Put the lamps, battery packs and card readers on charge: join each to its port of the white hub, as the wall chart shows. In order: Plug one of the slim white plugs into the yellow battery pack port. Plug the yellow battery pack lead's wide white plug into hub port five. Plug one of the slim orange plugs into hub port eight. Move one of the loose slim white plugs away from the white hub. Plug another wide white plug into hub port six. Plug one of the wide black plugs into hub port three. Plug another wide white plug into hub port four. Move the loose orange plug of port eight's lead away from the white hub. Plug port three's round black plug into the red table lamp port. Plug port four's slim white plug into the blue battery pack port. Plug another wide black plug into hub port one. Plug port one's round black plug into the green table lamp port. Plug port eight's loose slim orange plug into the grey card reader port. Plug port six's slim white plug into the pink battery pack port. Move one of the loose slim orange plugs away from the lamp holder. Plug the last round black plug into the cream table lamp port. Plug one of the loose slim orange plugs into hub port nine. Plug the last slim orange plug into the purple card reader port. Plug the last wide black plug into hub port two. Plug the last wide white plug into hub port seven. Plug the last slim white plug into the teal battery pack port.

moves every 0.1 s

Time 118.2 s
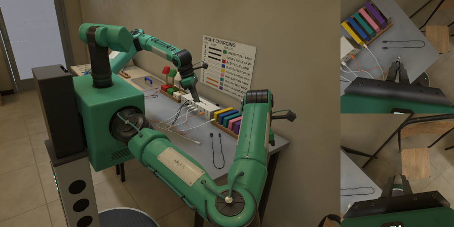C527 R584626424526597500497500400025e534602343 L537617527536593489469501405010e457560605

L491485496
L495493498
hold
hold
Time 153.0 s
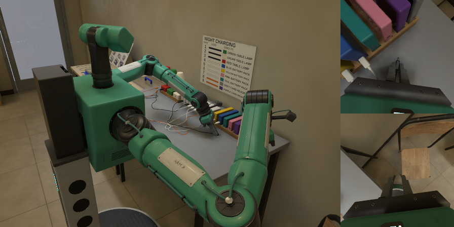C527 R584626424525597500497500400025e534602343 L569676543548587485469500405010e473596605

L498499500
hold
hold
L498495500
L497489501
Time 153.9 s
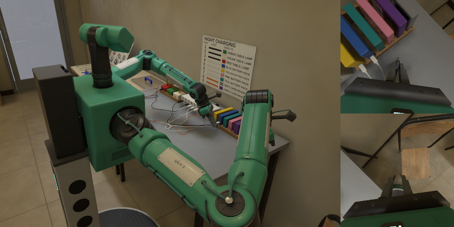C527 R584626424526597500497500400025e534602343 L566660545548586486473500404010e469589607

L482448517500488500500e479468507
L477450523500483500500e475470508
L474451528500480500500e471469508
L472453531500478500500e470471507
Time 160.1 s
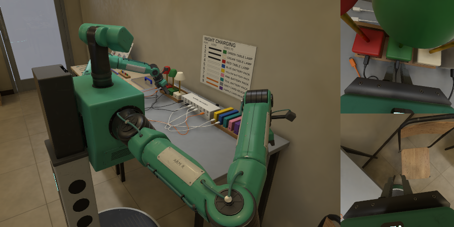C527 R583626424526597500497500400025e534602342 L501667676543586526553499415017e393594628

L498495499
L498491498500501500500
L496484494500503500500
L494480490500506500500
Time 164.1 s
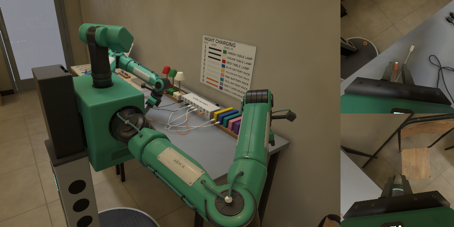C527 R584626424526597500497500400025e534602343 L468663584452587513527500596026e419593628

L499501500
hold
hold
hold
L500506500500499500496
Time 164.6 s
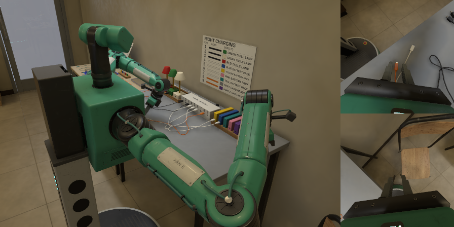C527 R584626424526597500497500400025e534602343 L468663584452587513527500596026e420593628

L502514500501497500495
L502522500e509508500
L501525500500498499500e507507500
L500522500e505508500
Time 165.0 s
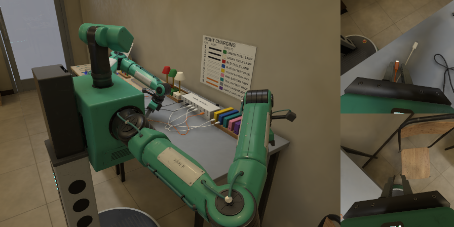C527 R584626424526597500497500400025e534602343 L469672584451586512524500597021e422596628

L499516500
L499509500
L499504500500500500500
hold
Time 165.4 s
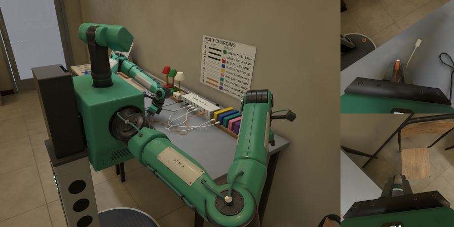C527 R583626424526597500498500400025e534602342 L469676584451587512523500597021e423598628

hold
hold
L499500500500500499479
hold
hold
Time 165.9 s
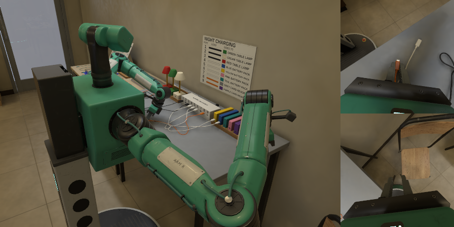C527 R584626424526597500497500400025e534602343 L469676584451587512523500597012e423598628

hold
hold
Le496512501
Le493521502
Re501499501 Le493525501
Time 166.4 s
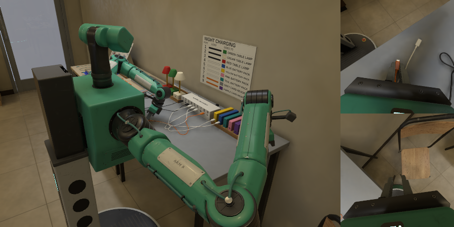C527 R584626424525597500497500400025e534602343 L469676584452587512523500597012e421602628

Le494523500
Le495524499
Le495526498
L499499501e495523498
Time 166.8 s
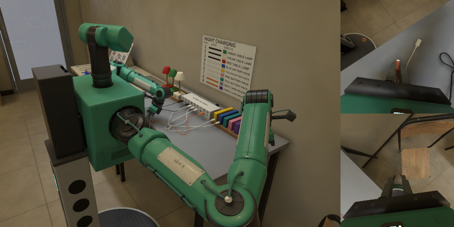C527 R584626424526597500497500400025e534602342 L469676584452587512523500597012e419612628

L499495501
L500489500500499500500e502495500
L501478497500497500500e504478502
L503467496500494500500e506466502
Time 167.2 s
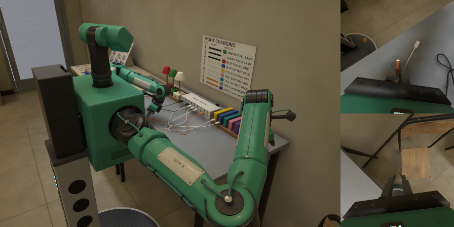C527 R584626424526597500497500400025e534602343 L469672584451587511521500598012e418611628

Re502500501 L504454494500489500500e505458501
L506446491500484500500e504463499
L510443487500480500500e506471498
L515445484500477501500e511475497
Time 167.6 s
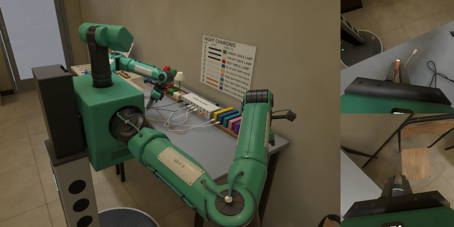C527 R584626424526597500497500400025e534602343 L472651580451587501500500600012e419596628

L521446481500474501500e515477496
L525447478500472500500e516476495
L526447477500472500500e516475494
L527447476500471500500e515474493
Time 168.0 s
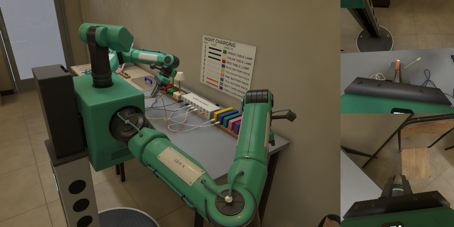C527 R584626424526597500497500400025e534602343 L482628571454587482462499593012e425586626

L528448476500471500500e514474492
L529450477500470500500e511474492
L530457477499469499500e511476491
L531466477499469499500e510480492
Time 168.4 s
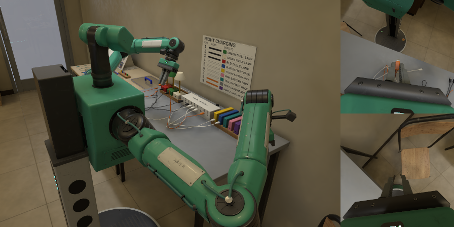C527 R584626424526597500497500400025e534602343 L494608561466587464427500568012e430574622

L533478476500467500500e510485493
L536489476500465500500e509487493
L538498476500464499500e509488493
L539502476500463499500e508489494
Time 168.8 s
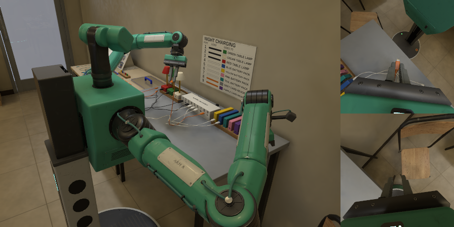C527 R584626424525597500497500400025e534602343 L509602550486587452403499526012e434568619

L539504476500462499500e509486492
L539505478500462499500e510483490
L539505479501463499500e511479487
L538505479501463499500e514475483
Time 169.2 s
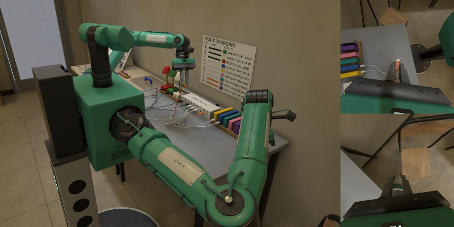C527 R584626424526597500497500400025e534602342 L526604540513587452404499472012e438561615

L538505479501462499500e516470477
L538506480500462499500e519464470
L538513480501462499500e523461463
L537520481501463499500e528459454
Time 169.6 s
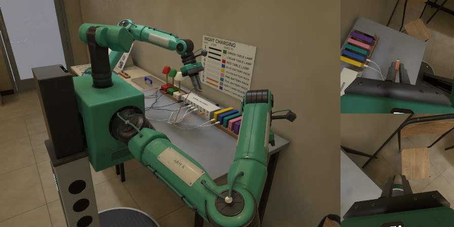C527 R584626424526597500497500400025e534602343 L542607531536587466432499426012e446546602

L536529482501463499500e534458441
L535535483501462499500e539459427
L533541483501462499500e544466414
L532543484501463499500e547478407
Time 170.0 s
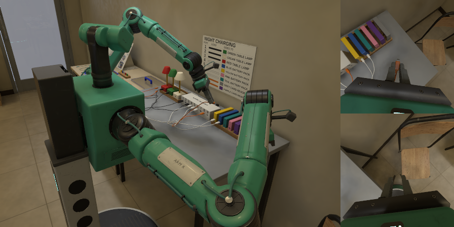C527 R584626424526597500497500400025e534602343 L557621522549587490480500402012e460530573

L532544485501464499500e550498417
L532544487501465500500e552520439
L532546491501469500500e552539465
L533546496501474499500e550551485
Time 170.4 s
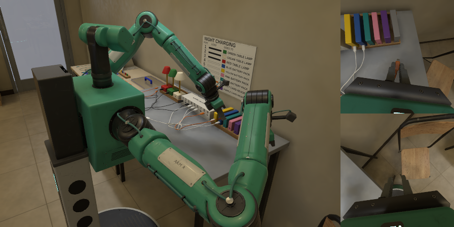C527 R584626424526597500497500400025e534602343 L571639516547587514529500404012e480536547

L532546501500480499500e546559502
L531546505500485499500e541564511
L528542508501490499500e533563515
L523535508501493499500e524557514
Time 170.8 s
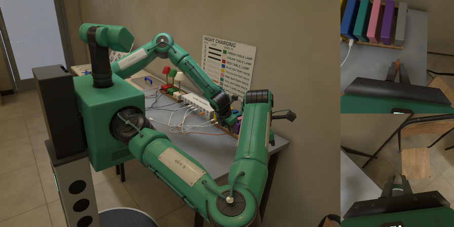C527 R584626424526597500497500400025e534602343 L585657517543587525550499414012e496560549

L516526508e516546514
L509517507e509534513
L504509505500500500500e505523510
Le503516507
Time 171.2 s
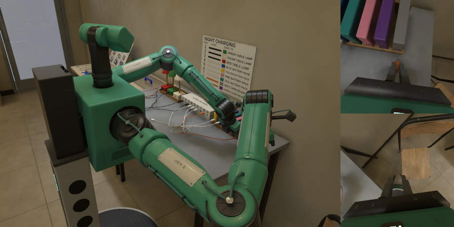C527 R584626424526597500497500400025e534602343 L590666519543587526553500415012e500574555

hold
hold
hold
hold
L499499501
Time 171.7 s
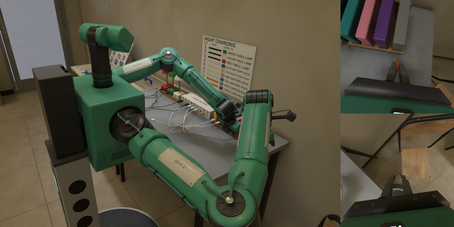C527 R584626424526597500497500400025e534602343 L590666519542587526553500415012e501575556

hold
L498499501
L498499501
hold
hold
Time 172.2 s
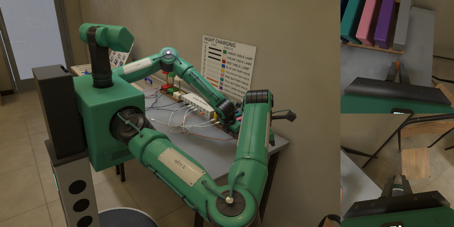C527 R584626424526597500497500400025e534602343 L590666519542587526553500415012e501575556

L502500504
L504501508e502513506
L507502511500500499500e502520511
L508502511e502523512
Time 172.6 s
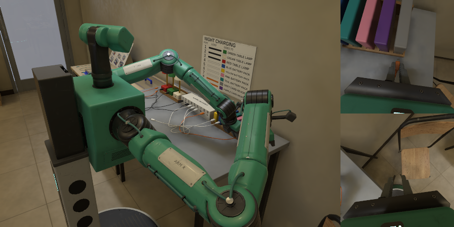C527 R584626424525597500497500400025e534602343 L592667522542587526553500415012e501579559

L508501509e502520508
L506500507e502516505
L506499505
L506499505
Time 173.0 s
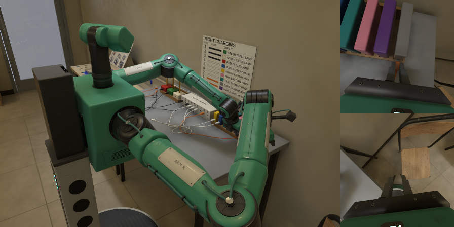C527 R584626424526597500497500400025e534602343 L595667525543586526553499415012e501585562

L507500506
L508500508500499499500
L508500508
L507500507
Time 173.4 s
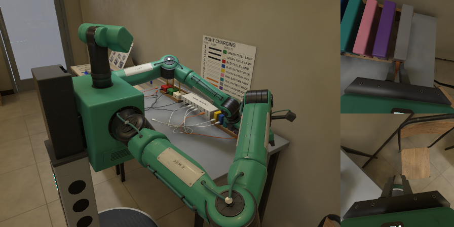C527 R583626424526597500497500400025e534602343 L597667526542587526554499416012e502586561

hold
hold
L503500504
L499500502
